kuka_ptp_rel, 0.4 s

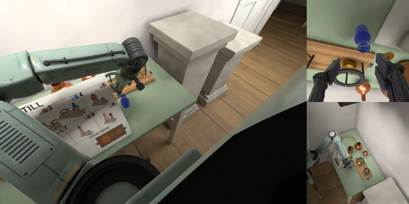R joints -33 109 88 127 -83 -90 -111, 643 -173 131, 41 13 -90, -26 97 2, 66. Torso joints 607. Base. Camera 216 -43 587, 48 -35 -81, -58 -81 0

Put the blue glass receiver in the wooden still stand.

PTP_REL {A1 2.10, A2 0.30, A3 2.87, A4 4.00, A5 3.25, A6 -2.69, A7 -12.72}
